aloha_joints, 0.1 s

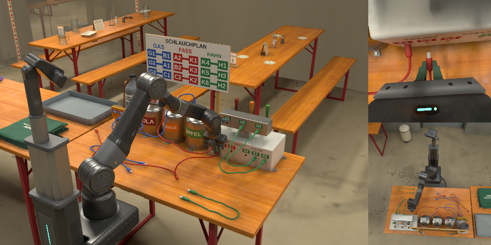R joints 19 49 69 8 44 -24, 666 -250 68, 32 0 -95, 1 -100 0, 14. Torso joints 374. Base. Camera -946 -1061 1099, 76 48 -43, 53 -85 -1
[0.328, 0.861, 1.198, 0.148, 0.772, -0.425, 0.13, 0.374, 0.000, 0.000, 0.000]

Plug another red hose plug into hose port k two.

[0.321, 0.873, 1.174, 0.144, 0.783, -0.415, 0.00, 0.374, 0.000, 0.000, 0.000]
